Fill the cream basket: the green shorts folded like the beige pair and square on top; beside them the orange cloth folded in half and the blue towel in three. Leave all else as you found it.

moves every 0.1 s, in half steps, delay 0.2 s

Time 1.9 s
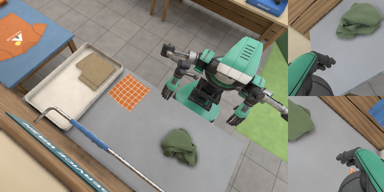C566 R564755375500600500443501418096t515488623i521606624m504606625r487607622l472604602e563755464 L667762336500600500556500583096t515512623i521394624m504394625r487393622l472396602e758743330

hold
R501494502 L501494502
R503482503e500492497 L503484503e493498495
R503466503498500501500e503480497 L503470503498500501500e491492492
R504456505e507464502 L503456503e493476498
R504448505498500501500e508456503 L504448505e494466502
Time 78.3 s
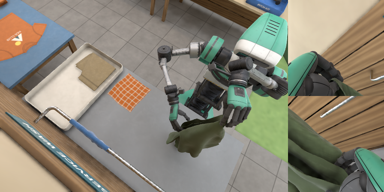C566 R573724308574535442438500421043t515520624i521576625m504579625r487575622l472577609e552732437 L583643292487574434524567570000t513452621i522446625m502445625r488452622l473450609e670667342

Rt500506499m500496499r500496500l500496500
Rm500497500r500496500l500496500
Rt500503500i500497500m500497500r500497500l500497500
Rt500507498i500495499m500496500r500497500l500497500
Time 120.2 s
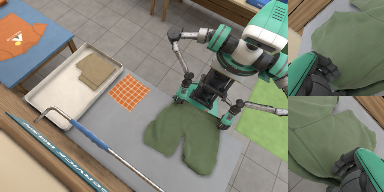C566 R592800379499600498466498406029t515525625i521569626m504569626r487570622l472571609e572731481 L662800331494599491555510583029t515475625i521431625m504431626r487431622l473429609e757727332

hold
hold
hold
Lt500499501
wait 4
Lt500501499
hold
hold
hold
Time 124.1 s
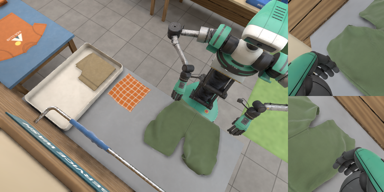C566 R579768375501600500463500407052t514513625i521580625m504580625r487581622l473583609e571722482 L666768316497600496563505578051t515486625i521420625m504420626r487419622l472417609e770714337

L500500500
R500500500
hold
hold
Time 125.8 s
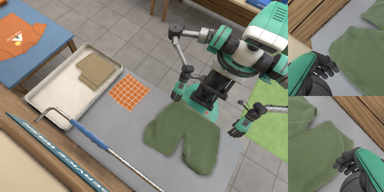C566 R579768372500600499461500408052t514513625i521580625m504580625r487581622l473583609e572723478 L665768312497600495564506577052t515486625i521420625m504420626r487419622l472417609e769714330

B539537478
B539536478
B536534480
B532530482
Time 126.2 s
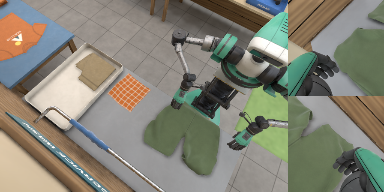C566 R578768357500600501456501410052t514513625i521580625m504580625r487581622l473583609e578723464 L661768292497600496568505573052t515486625i521420625m504420626r487419622l472417609e765714305

B527525485
B520518489
B511511494
hold
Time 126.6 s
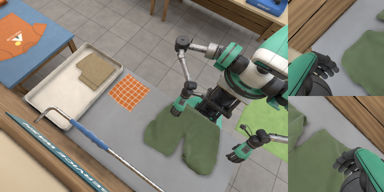C566 R576768343500600501451501413052t514513625i521580625m504580625r487581622l473583609e582723449 L655769273496600497573505569052t515486625i521420625m504420626r487419622l472417609e760714280

hold
hold
hold
hold
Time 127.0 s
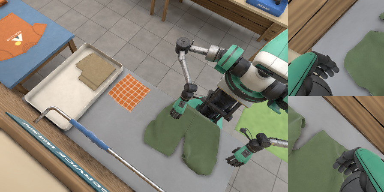C566 R576768342501600501450501413052t514513625i521580625m504580625r487581622l473583609e583723448 L655768271496600496573505568052t515486625i521420625m504420626r487419622l472417609e760714278

hold
hold
hold
R497500500500502500500
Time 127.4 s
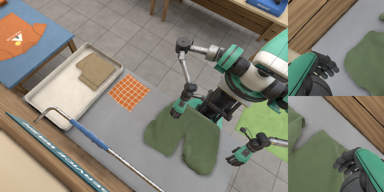C566 R576768342501600501450501413052t514513625i521580625m504580625r487581622l473583609e583723448 L654768271496600496573505568052t515486625i521420625m504420626r487419622l472417609e760714278

R492502497500506500500
R484504490500512500500
R477506489500516500500
R468510485500520500500
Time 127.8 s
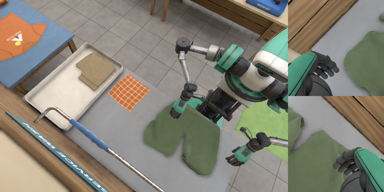C566 R576769342501600501449501414052t514513625i521580625m504580625r487581622l473583609e582723448 L654768272496600496573505568052t515486625i521420625m504420626r487419622l472417609e760714278

R461512483500524500500
R456512480500528500500
R453514477498532501500
R449516475500534503500
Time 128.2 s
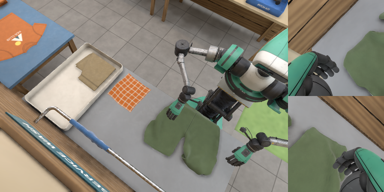C566 R568771339501600500435501424052t514513625i521580625m504580625r487581622l473583609e581726442 L654768272496600496573505568052t515486625i521420625m504420626r487419622l472417609e760714278

R445518474501536502500
R442518474500538500500
R441520472498538501500
R441520472500540503500
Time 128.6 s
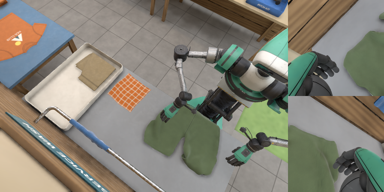C566 R558774334501600500420501440052t514513625i521580625m504580625r487581622l473583609e579729434 L655768272496600496573505568052t515486625i521420625m504420626r487419622l472417609e760714278

R441522472501540502500
R442522471500538500500
R444522472498536501500
R446522475500536503500
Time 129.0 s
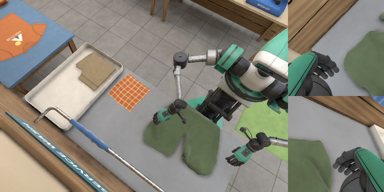C566 R546778328501600500406501465052t514513625i521580625m504580625r487581622l473583609e579732422 L654768272496600496573505568052t515486625i521420625m504420626r487419622l472417609e760714278

R450522477500534503500
R455522479500530503500
R459522480498526501500
R466522485498522501500
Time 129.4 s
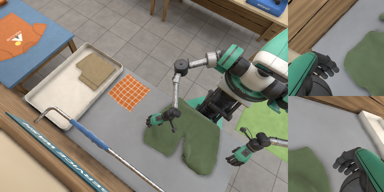C566 R535783323501600500400501490052t514513625i521580625m504580625r487581622l473583609e580734409 L654768272496600496573505568052t515486625i521420625m504420626r487419622l472417609e760714278

R473522487500518500500
R481520490501512502500
R489520494500508503500
R494520500
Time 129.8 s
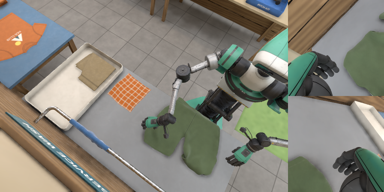C566 R527788320501600500400501507052t514513625i521580625m504580625r487581622l473583609e583735398 L654768272496600496573505568052t515486625i521420625m504420626r487419622l472417609e760714278

R500522500
R500524500500500500500
R500528500
R500528500
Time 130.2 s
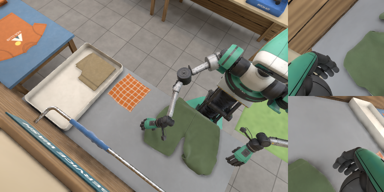C566 R526793319500600500401500511052t514513625i521580625m504580625r487581622l473583609e585737395 L654768272496600496573505568052t515486625i521420625m504420626r487419622l472417609e760714278

R500528500
R500526500
R500524500
R500520500
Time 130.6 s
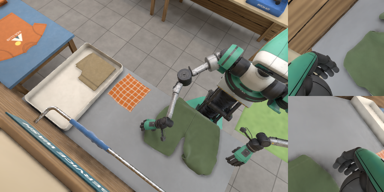C566 R525799319500600500401500511052t514513625i521580625m504580625r487581622l473583609e585738394 L654768272496600496573505568052t515486625i521420625m504420626r487419622l472417609e760714278

R500518500
R500512500
R503508500
R501504502
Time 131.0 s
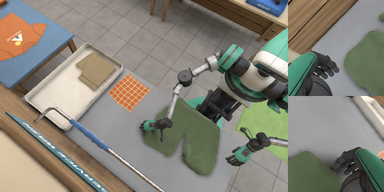C566 R525804319500600500401500511052t514513625i521580625m504580625r487581622l473583609e587740393 L654768272496600496573505568052t515486625i521420625m504420626r487419622l472417609e760714278

Rt501500500
R500502500
hold
Rt500502500i500498500m500498500r500498500l500498500
Rt501505500i500497500r500494500l500493500
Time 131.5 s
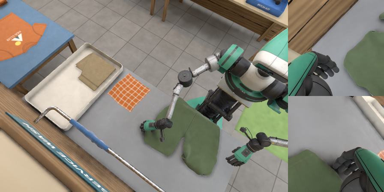C566 R525804319500600500401500511052t515513624i521580625m504580625r487581622l473583609e587740393 L655768272496600496573505568052t515486625i521420625m504420626r487419622l472417609e760714278

Rt500502500i500498500r500498500l500499500
Rt501506500i500497500m500498500r500495500l500496500
Rt500502500m500497500r500499500l500499500
Rt500504500m500498500r500495499l500495500
Rt501513498i500494499m500496499r500496499l500495500
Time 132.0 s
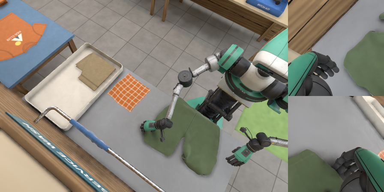C566 R526804319500600500401500511045t515517625i521576625m504577625r487575622l473578609e587740392 L655768272496600496573505568052t515486625i521420625m504420626r487419622l472417609e760714278

Rt502526494i499487498m500493498r500496500
Rt503535488i499481495m500489497r500497500l500497500
Rt503525491i499485496m500490498r500495500l500495500
Rt501509497i500492498m500493499r500493500l500493500
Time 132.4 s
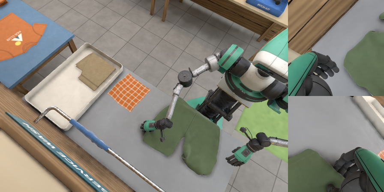C566 R526805319500600500401500511019t516535621i521566624m504571624r487571622l473573609e587740392 L655768272496600496573505568052t515486625i521420625m504420626r487419622l472417609e760714278

Rt500500501i500496500m500497500r500493500l500493500
Rt500497502i500497500m500498501r500495500l500495500
Rt499495503i500498501r500496500l500496500
Rt500497502i500498500r500497500
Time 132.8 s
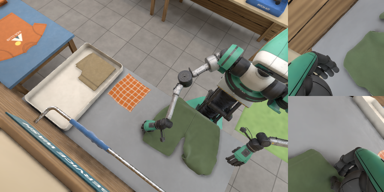C566 R526805319500600500401500511002t517544619i520560623m504563623r487563622l473564610e587740392 L654768272496600496573505568052t515486625i521420625m504420626r487419622l472417609e760714278

Rt500500501i500498500m500498500r500497500l500497500
Rt500503500i500497500m500497500r500497500
Rt501508497i500494498m500496499l500498500
Rt501512496i500492498m500495499r500498500l500498500
Rt502516492i500489496m500494498r500498500
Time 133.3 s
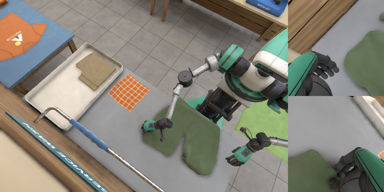C566 R525805319500600500401500511002t516542621i520558624m504560624r487559622l472561610e587740392 L654768272496600496573505568052t515486625i521420625m504420626r487419622l472417609e760714278

Rt502520490i500486495m501493498l500498500
Rt503524487i499483493m501492497r500498500l500498500
Rt503525486i499482493m501491497
Rt503527485i499481492m500491496r500498500l500498500
Ri499480492m500490496r500498500
Rt503528484r500498500l500498500
Rt503529484i498479491m501490496r500498500
Rm501489496l500498500
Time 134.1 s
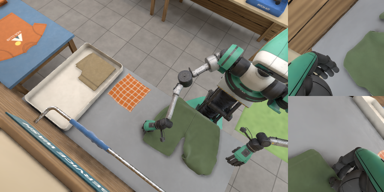C566 R526804319500600500401500511000t518544621i522558625m504557624r487554622l472556610e587740393 L655768272496600496573505568052t515486625i521420625m504420626r487419622l472417609e760714278

Ri500478491
R498496501i504478491r500499500
R497492500t503530483i501477490m500489495
R494484500r500498500l500499500
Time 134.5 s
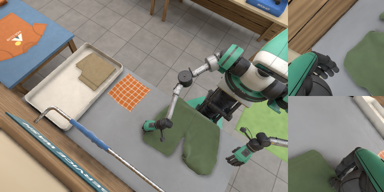C566 R526804319500600500401500511000t519544622i522558626m504556625r487553622l472554610e587740393 L655768272496600496573505568052t515486625i521420625m504420626r487419622l472417609e760714278

R493476498
R492466499i502476490
R490462498
R489462499t504531482
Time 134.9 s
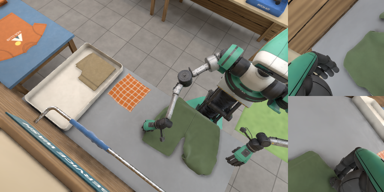C566 R525802319500600500401500511000t516544622i517559625m503556625r487551622l472553610e586739393 L654768272496600496573505568052t515486625i521420625m504420626r487419622l472417609e760714278

R487462501m502489495l501499500
R487460501i499476489r500499500
R490462501
R492466499
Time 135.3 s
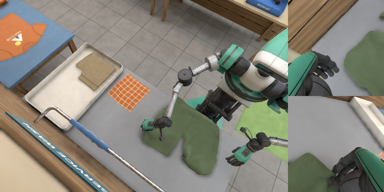C566 R522793319500600500401500511000t518544622i521558626m504555625r487550622l472552610e585735393 L654768272496600496573505568052t515486625i521420625m504420626r487419622l472417609e760714278

R492472499
R494480500
R497486500
hold
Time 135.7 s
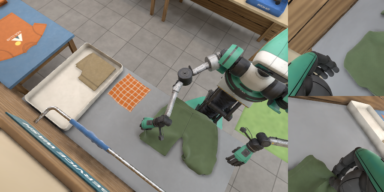C566 R520786318500600500401500511000t518544622i520558626m505555625r487550622l473552610e584732392 L655768272496600496573505568052t515486625i521420625m504420626r487419622l472417609e760714278

hold
hold
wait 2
R500498500
hold
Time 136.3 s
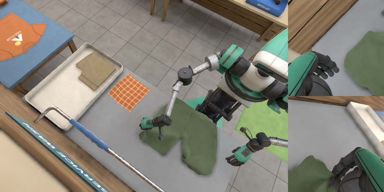C566 R520785318500600500401500511000t518544622i520558626m505555625r487550622l473552610e584732392 L654768272496600496573505568052t515486625i521420625m504420626r487419622l472417609e760714278

R500500500500500503500
R500502500498500507500
R498504501495500515500
R498506501493498522500
R500508503491498526500e491506532
R501512502488498529500e490500530
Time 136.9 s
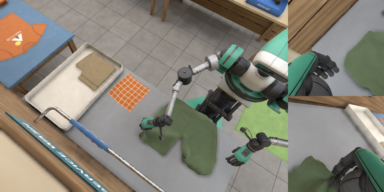C566 R520786318492600498401492510000t518544622i520558626m505555625r487550622l473552610e583734396 L654768272496600496573505568052t515486625i521420625m504420626r487419622l472417609e760714278

R500514500488498529500e491496524
R501516502490498528500e493496517
R500516500493498522500e497498508
R500516500496498517500i500475489m500488494e500500503
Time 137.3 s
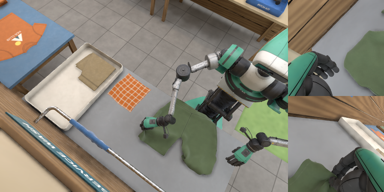C566 R519788318472595490404473510000t518544622i520558626m505556625r487550622l473552610e581733401 L655768272496600496573505568052t515486625i521420625m504420626r487419622l472417609e760714278

R500516500498498510500
R501516502e500498497
R501520502e500496494
R501522502l500499500e502498493
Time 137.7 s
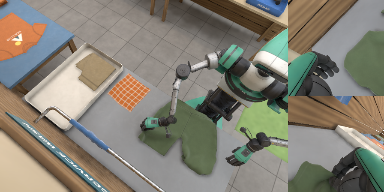C566 R518791318462591487408463510000t518544622i520558626m505555625r487550622l473552610e581734401 L654768272496600496573505568052t515486625i521420625m504420626r487419622l472417609e760714278

R503526503e503500492
R503526503e503500492
R504524502e503502492
R503522500e503502495
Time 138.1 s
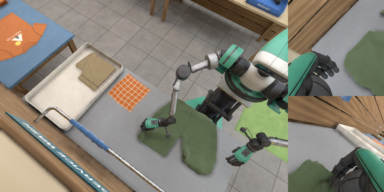C566 R519797319461591487408462510000t518544622i520558626m505555625r487550622l473551610e582733400 L654768272496600496573505568052t515486625i521420625m504420626r487419622l472417609e760714278

R501516502e502498493
R501510502e500494494
R501504502t502528485i500477490m500490495r500501500l500501500e499494496
Rt500513495i501486495m500495498r500504500l499505500
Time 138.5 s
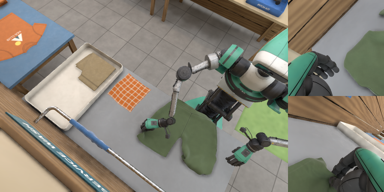C566 R519801319461591487408463510000t518544622i520559626m505555625r487550622l473551610e582734398 L654768272496600496573505568052t515486625i521420625m504420626r487419622l472417609e760714278

Rt498497501i501496498m500501499r500507500l500506500
Rt497492502i500499499m500502500r500507500l500506500
R500500500t496491502m499502500l500505500
Rt497493502
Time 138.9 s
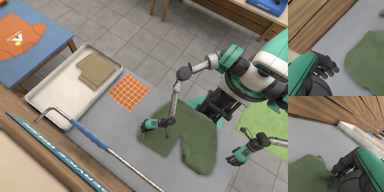C566 R519801319461591487408463510000t518542623i521558626m504556625r487555622l473556610e582733398 L654768272496600496573505568052t515486625i521420625m504420626r487419622l472417609e760715278

Rt499494501i500503500m500504500r500504500l500505500
Rt500497500
hold
Rt500501499m500499500r501500500l500500499
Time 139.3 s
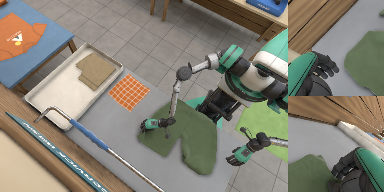C566 R519802319461591487408462510009t515534625i521558625m504558625r487559622l472561610e582733398 L654768272496600496573505568052t515486625i521420625m504420626r487419622l472417609e760715278

Rt500497500i500504500m500503500r500503500l500503500
hold
hold
Rt500499500i501500500
Rt500496500i500503500m500503500r500504500l500504500
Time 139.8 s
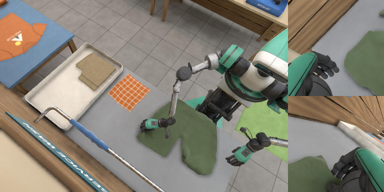C566 R519802319461591487408463510017t515531624i521563625m504563625r487563622l472565609e582733398 L654768272496600496573505568052t515486625i521420625m504420626r487419622l472417609e760715278

Rm500503500
hold
Rt501500500i500500501r500499500l500499500
Rt500497500i500503500m500504500r500503500l500503500
Ri500503500
Rt500497500
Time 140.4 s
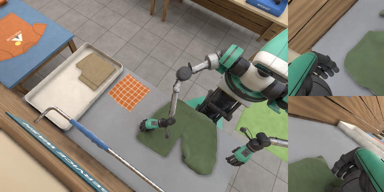C566 R519802319461591487408463510025t515527624i521567626m504566625r487567622l472569609e582733398 L654768272496600496573505568052t515486625i521420625m504420626r487419622l472417609e760715278

hold
hold
R500498500m500499500
R503494500502500499500t500498500i500502500m500501500r500501500l500502500
R504486502502500496500m500502500r500502500e496484498
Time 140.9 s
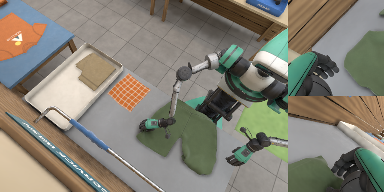C566 R519802319461591487408463510031t515524624i521569626m504570625r487570622l472572609e582733398 L654768272496600496573505568052t515486625i521420625m504420626r487419622l472417609e760715278

R507476502505502493500t500497500i500503500m500503500r500502500l500502500
R510468502506504489500r500502500l500502500
R514464501508504488500t500498500i500502500m500502500r500502500l500502500
R515458502509502486500t500498500i500502500m500502500r500502500l500502500
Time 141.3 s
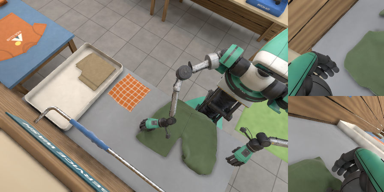C566 R521798319465593490407466510036t515522624i521572626m504572625r487572622l472574609e582730398 L654768272496600496573505568052t515486625i521420625m504420626r487419622l472417609e760714278

R515456502511502485500t500497500i500502500m500502500r500502500l500502500
R515456502511504485500i500502500m500502500r500502500l500502500
R514460501509504486500t500498500i500502500m500502500r500502500l500502500
R511466501508502488500t500498500i500502500m500502500r500502500l500502500
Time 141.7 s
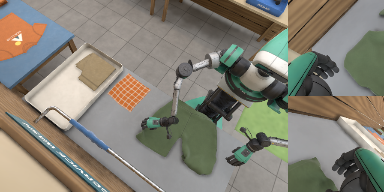C566 R525789320476597497403476510041t515519624i521575626m504575625r487575622l472577610e580724398 L654768272496600496573505568052t515486625i521420625m504420626r487419622l472417609e760714278

R508474501506502492500t501498500i500502500m500502500r500502500l500502500
R506482500503502495500
hold
R500496500502500499500t500499500
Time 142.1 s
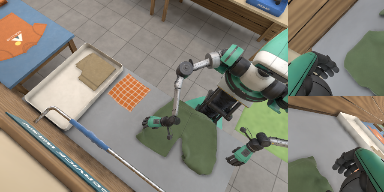C566 R527783320482598502402482511046t515517624i521577626m504577625r487577622l472580610e580721397 L654768272496600496573505568052t515486625i521420625m504420626r487419622l472417609e760714278

hold
R500500500
R501500502t500499500i500501500m500501500r500501500l500501500
R507496502 L500500500
R513490502499500498500r500501500l500501500 L499500498500502500500
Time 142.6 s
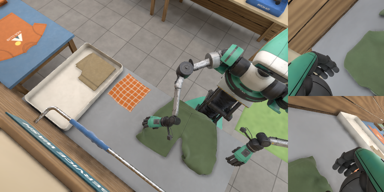C566 R527783320483598502402483511047t515516624i521577626m504578625r487578622l472580610e580721397 L654768272496600496573505568052t515486625i521420625m504420626r487419622l472417609e760714278

R525484502499500496500 L497502497500506500500
R537478502500500494500t500499500i500501500m500501500r500501500l500501500 L496502498500508500500
R546474504499500493500 L495502497500510500500
R552472505499500493500t500499500i500501500m500501500r500502500l500501500 L493502495500512500500
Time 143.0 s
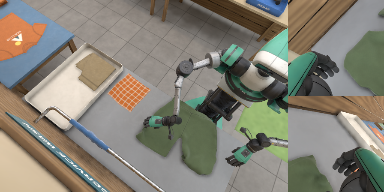C566 R530781320484599502402484511048t515515624i521578626m504578625r487579622l472581610e580720399 L654769271496600496574505567052t515486625i521420625m504420626r487419622l472417609e760714278

R558474505499500493500t500499500i500501500 L491504492500516500500
R561476505499500493500t500499500i500501500m500501500l500501500 L491506492500516500500
R562482504499500493500t500499500 L489506491502518499500
R561488503500498494500 L489506491502520499500
